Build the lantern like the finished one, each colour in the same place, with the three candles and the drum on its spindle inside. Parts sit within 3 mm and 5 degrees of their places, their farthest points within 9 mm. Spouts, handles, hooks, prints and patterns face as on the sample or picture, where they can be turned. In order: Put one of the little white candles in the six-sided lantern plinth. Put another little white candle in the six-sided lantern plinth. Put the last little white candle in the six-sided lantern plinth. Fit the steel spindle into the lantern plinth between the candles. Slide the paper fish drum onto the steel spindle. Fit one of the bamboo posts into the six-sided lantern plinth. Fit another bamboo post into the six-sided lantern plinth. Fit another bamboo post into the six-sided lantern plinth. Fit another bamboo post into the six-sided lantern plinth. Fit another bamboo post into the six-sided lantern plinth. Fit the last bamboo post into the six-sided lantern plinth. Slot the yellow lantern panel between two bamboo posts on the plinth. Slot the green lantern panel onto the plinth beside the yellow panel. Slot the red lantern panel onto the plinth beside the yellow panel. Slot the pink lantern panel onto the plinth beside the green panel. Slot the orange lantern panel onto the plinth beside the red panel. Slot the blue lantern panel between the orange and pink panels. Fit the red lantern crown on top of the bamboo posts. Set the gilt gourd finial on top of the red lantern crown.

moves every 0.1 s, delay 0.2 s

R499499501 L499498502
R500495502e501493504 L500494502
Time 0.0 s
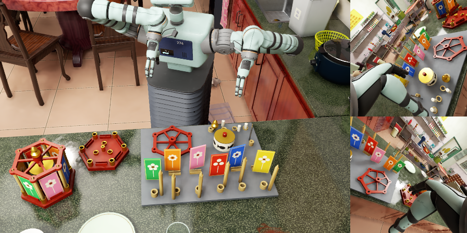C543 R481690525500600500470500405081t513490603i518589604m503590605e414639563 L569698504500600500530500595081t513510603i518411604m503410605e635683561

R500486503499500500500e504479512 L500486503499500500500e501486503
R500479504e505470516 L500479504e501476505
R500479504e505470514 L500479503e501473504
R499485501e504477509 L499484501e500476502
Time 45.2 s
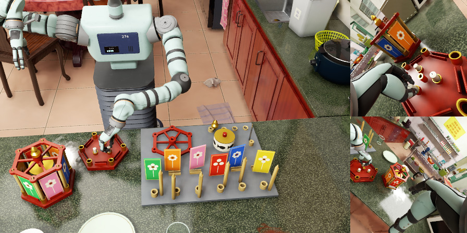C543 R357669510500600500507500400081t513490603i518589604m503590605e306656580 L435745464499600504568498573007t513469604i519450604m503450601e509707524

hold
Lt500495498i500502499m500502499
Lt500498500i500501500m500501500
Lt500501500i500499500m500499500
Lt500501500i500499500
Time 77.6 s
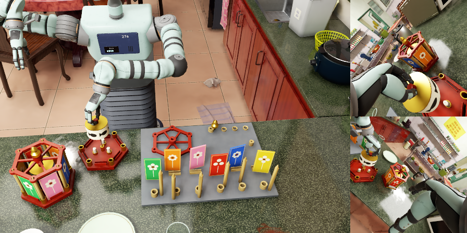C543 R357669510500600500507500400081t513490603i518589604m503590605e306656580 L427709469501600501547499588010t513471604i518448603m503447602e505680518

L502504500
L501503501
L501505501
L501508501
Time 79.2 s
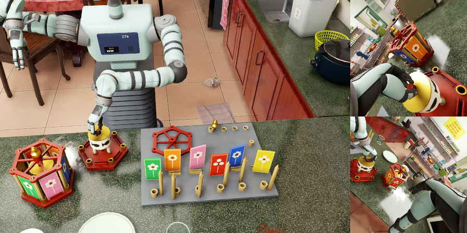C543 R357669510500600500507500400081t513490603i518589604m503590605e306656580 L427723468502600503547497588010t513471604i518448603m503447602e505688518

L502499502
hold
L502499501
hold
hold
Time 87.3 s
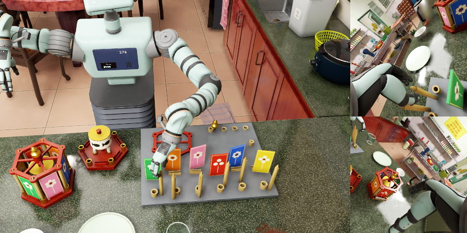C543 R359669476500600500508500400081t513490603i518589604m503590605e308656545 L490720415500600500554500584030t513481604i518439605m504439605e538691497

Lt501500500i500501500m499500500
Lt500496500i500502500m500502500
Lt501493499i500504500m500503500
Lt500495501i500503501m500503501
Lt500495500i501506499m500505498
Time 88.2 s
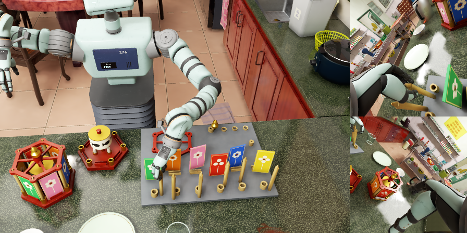C543 R359669476500600500508500400081t513490603i518589604m503590605e308656545 L490722414500600500554500584011t513471604i519448604m503447603e538693497

Lt501491498m500505497
Lt500491497m501505497
Lt500490496
hold
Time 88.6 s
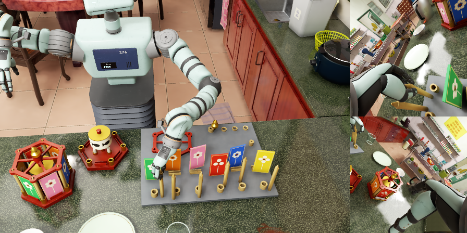C543 R359669476500600500508500400081t513490603i518589604m503590605e308656545 L490722415500600500554500584006t514469604i519450603m503450602e538693497

hold
L500488501
L500476501
L499464502
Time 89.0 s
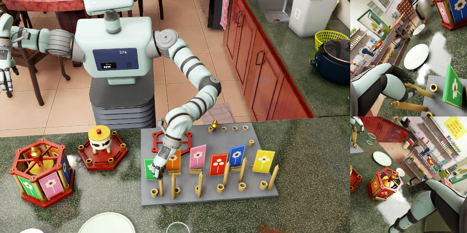C543 R359669476500600500508500400081t513490603i518589604m503590605e308656545 L490721415500600500554500584006t514469603i519450603m504450602e537692497

L497455503
L492452506501500500500
L487452510
L480455514
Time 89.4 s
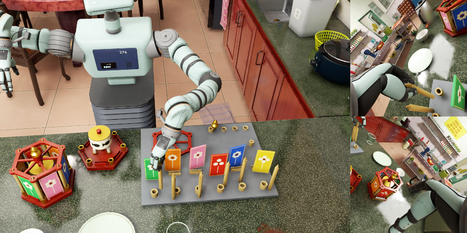C543 R359669476500600500508500400081t513490603i518589604m503590605e308656545 L488702416500600500553500584006t514469603i519450603m504450602e536682495

L474460517
L468468521501499500500
L464476524
L461483525501499501500
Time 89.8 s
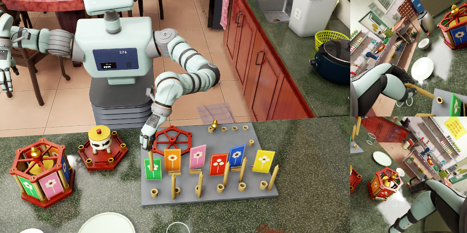C543 R359669476500600500508500400081t513490603i518589604m503590605e308656545 L479687421500600501553499585006t514469603i519450603m504450602e533672493

L459489526501499501500
L458494527501499500500
L458498527501499501500
L458501527501499501500
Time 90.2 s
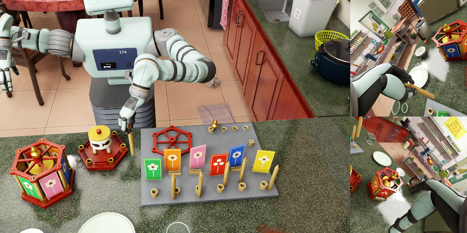C543 R359669476500600500508500400081t513490603i518589604m503590605e308656545 L461681433500600502552498586006t514469603i519450603m504450602e527666491

L459502527501498501500
L459503527502498501500
L459504528
L459504528501499500500
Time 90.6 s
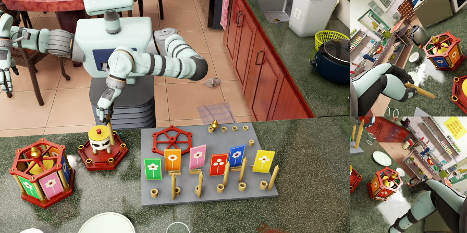C543 R359669476500600500508500400081t513490603i518589604m503590605e308656545 L440682446499600504549497587006t514469603i519450603m504450602e518662488

L459504527
L460507526501499501500e468498495
L462513525e468504495
L466522523
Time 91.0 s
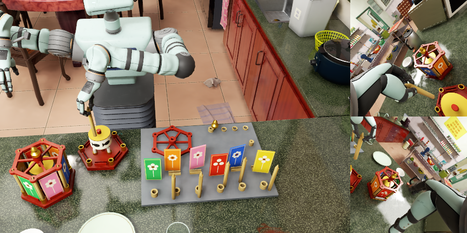C543 R359669476500600500508500400081t513490603i518589604m503590605e308656545 L423685456500600505548495588006t514469603i519450603m504450602e505658486

L471531520501499501500
L480538515
L488541510
L494536506
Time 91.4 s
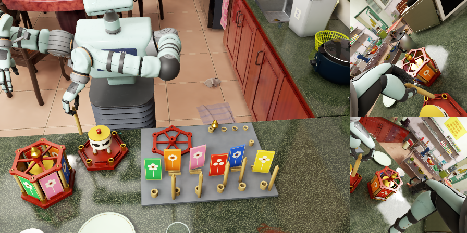C543 R359669476500600500507500400081t513490603i518589604m503590605e308656545 L408699466499600507546494588006t514469603i519450603m504450602e494663484

L498528503
L501515502
hold
hold
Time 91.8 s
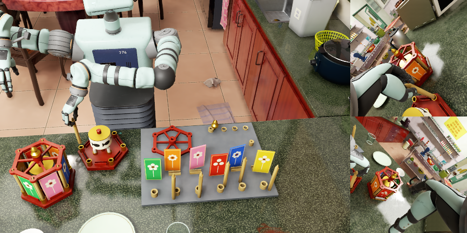C543 R359669476500600500508500400081t513490603i518589604m503590605e308656545 L406712467499600507546495588006t514469603i519450603m504450602e492671483

L501498501
hold
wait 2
L502498501
hold
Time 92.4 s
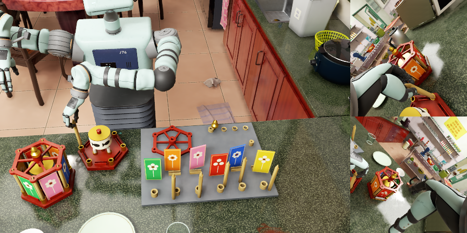C543 R359669476500600500508500400081t513490603i518589604m503590605e308656545 L406712467498600507546495588006t514469603i519450603m504450602e493671483

hold
hold
L500502501498500500500
L500505500497500500500
hold
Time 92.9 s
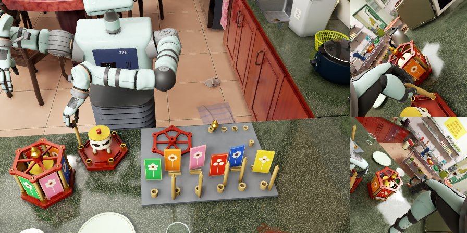C543 R359669476500600500508500400081t513490603i518589604m503590605e308656545 L406713467498600506546496588006t514469603i519450603m504450602e493672483

L501500501
L501500501
L501501501
L501502501
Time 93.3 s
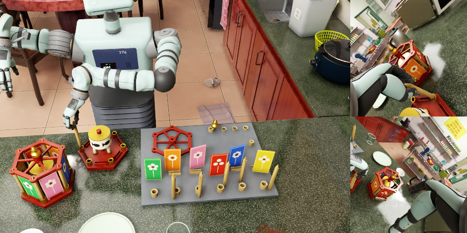C543 R359669476500600500508500400081t513490603i518589604m503590605e308656545 L406714467498600504546497588006t514469603i519450603m504450602e493672483

L501502502
hold
hold
L501499501
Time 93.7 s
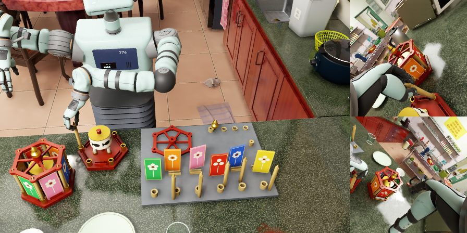C543 R359669476500600500508500400081t513490603i518589604m503590605e308656545 L406715467498600504546497588006t514469603i519450603m504450601e493673483

hold
Lt500493497i499503499m500504498
Lt500498499i500501499m500501499
Lt500501500i500499500m500499500
Lt500501500i500499500m500498500
Lt500502500i500498500m500498500
Lt500502500i500497500m500497500
Lt500508500i500493501m500494501
L501498501t500515501i500486502m500486503
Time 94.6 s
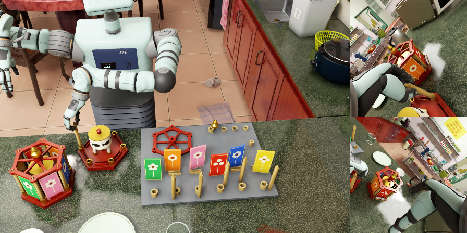C543 R359669476500600500508500400081t513490603i518589604m503590605e308656545 L406715467498600504546497588011t513471603i519447603m504447601e493673483

Lt500515501i499487502m500487503
Lt499511501i499492501
Li499497500
hold
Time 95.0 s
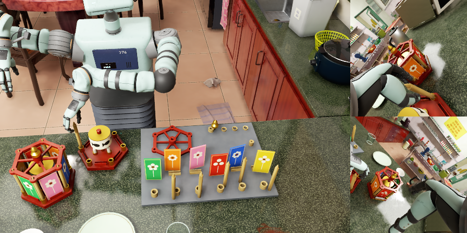C543 R359669476500600500508500400081t513490603i518589604m503590605e308656545 L406715467498600504546497588041t513487604i518434605m504433605e493673483

hold
Lt500501500
hold
Li500499500
L501497501
L501490501
L501482501
L501472502499500499500
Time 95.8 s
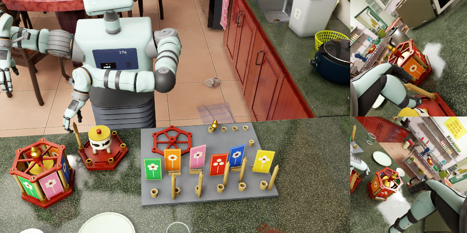C543 R359669476500600500508500400081t513490603i518589604m503590605e308656545 L406714467498600504546497588044t513489605i518432605m504433605e493672483

L502466503
L504471505499500500500
L506481508498500500500
L509494511
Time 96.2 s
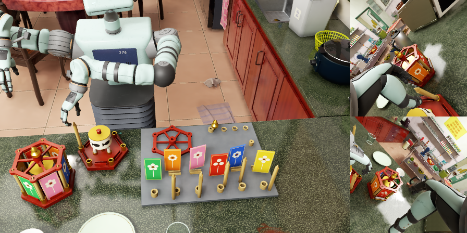C543 R359669476500600500508500400081t513490603i518589604m503590605e308656545 L407702468499600503546497589044t513489605i518432605m504433605e493663484

L510505513499500499500e507505499
L507513510498500499500e505511498
L504515505
L502510502
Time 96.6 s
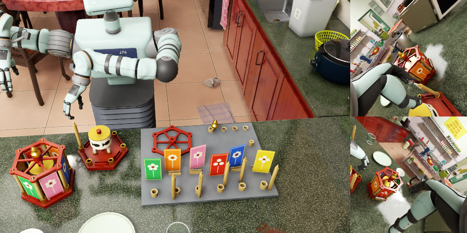C543 R359669476500600500508500400081t513490603i518589604m503590605e308656545 L410702472500600501546499589044t513489605i518432605m504433605e495664484

hold
hold
hold
L501502502
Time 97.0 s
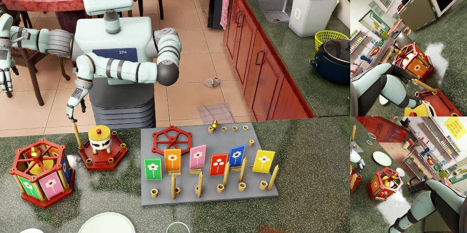C543 R359669476500600500508500400081t513490603i518589604m503590605e308656545 L410706472500600500546500589044t513489605i518432605m504433605e496665484

L501506501
L501508501
L501509501
L501510502
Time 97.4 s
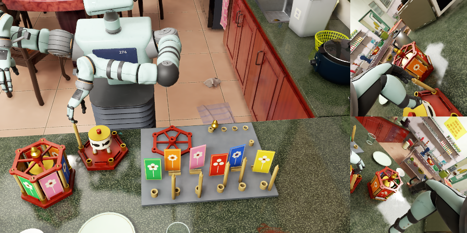C543 R359669476500600500508500400081t513490603i518589604m503590605e308656545 L410708472500600500546500589044t513489605i518432605m504433605e496667484

L500510502
L500507501i499501501
L501503501
hold
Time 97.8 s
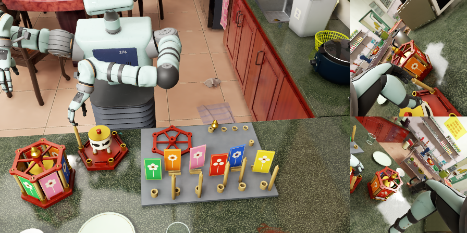C543 R359669476500600500508500400081t513490603i518589604m503590605e308656545 L410712472500600500546501589044t513489605i518432605m504433605e496669484

hold
L501504501
L501507501
L502506501
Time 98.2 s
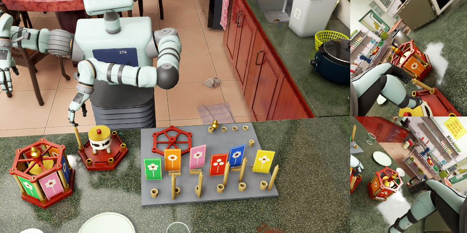C543 R359669476500600500508500400081t513490603i518589604m503590605e308656545 L410713472500600500546501589044t513489605i517433606m504433605e496670484

Li501500500
hold
hold
L501504501
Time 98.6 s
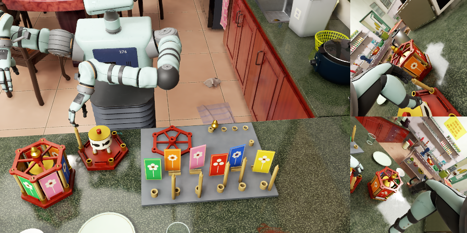C543 R359669476500600500508500400081t513490603i518589604m503590605e308656545 L410713472499600499546501589044t513489605i518433605m504433605e496670484

hold
hold
L501500502501500499500
L501495502500500500500
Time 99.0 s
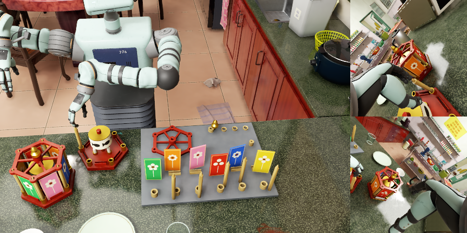C543 R359669476500600500508500400081t513490603i518589604m503590605e308656545 L410713472499600499546502589044t513489605i518433605m504433605e496670483

L502491501
L505488499
L516488492
L528491484500501500500
